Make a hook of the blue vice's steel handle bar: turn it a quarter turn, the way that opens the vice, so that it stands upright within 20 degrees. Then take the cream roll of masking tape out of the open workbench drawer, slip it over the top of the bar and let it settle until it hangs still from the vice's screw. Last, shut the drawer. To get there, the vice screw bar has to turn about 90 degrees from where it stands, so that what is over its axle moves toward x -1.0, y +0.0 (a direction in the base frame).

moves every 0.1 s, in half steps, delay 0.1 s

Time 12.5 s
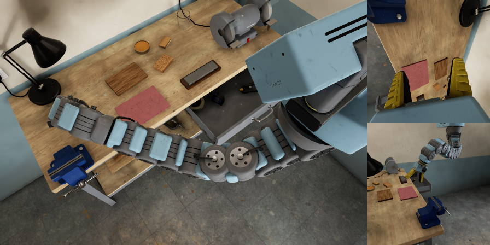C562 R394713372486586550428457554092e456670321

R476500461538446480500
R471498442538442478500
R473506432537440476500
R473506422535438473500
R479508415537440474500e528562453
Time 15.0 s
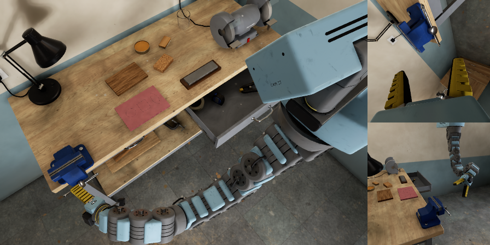C562 R401728288419544538517581444092e502727277

R519508490515488495500e526512496
R516504493513490497500e521510497
R514502495511492496500e517506498
R509500496509492498500e513504497
R507500496506494499500
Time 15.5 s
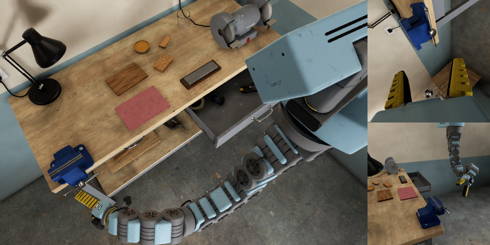C562 R406730285417543535527587458092e509730276

R504502499504498499500
R502502499
hold
hold
R500500500500498500500
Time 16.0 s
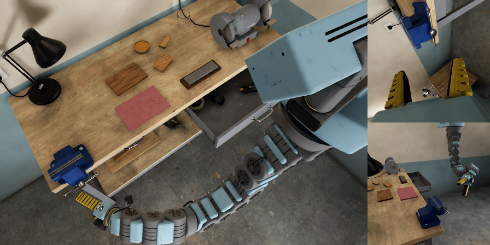C562 R407730285416542534528588461092e510730276

hold
R493506504500500500490
R472524512
R450542521500500500481
R437552530500500500500
